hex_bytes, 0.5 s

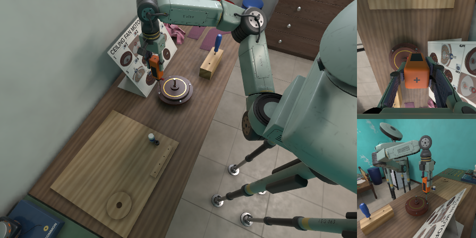R -103 579 577, -1 100 0, -87 -1 48, 42. Base. Camera 1602, -1 88 47, 100 1 0

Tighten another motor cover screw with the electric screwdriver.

88180D87B800800800BC0800800800
